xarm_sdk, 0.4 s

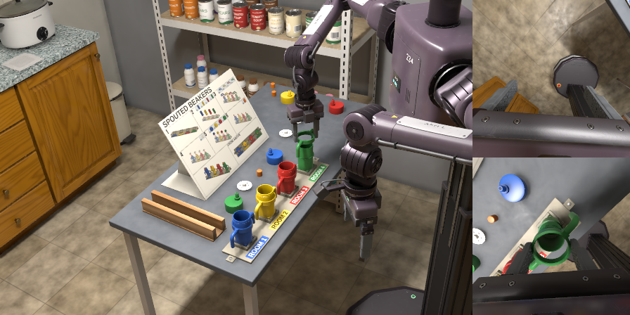R 314 -328 147, 0 0 -100, -99 -12 0, 61. L 342 311 299, 0 0 -100, 0 -100 0, 110. Base. Camera 656 1202 1183, -6 -81 -58, -99 12 -8
right.set_servo_cartesian([314.1, -327.9, 147.0, 179.9, -0.1, -83.2])
right.set_gripper_position(468)
left.set_servo_cartesian([342.0, 310.9, 298.6, -180.0, 0.1, 0.0])
left.set_gripper_position(850)
base.move(0.0, 0.0, 0.0)

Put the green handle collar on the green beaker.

right.set_servo_cartesian([314.1, -327.2, 103.0, 180.2, -0.1, -83.0])
right.set_gripper_position(422)
left.set_servo_cartesian([341.7, 310.9, 298.8, -180.0, 0.1, 0.0])
base.move(-0.1, 0.0, 0.0)
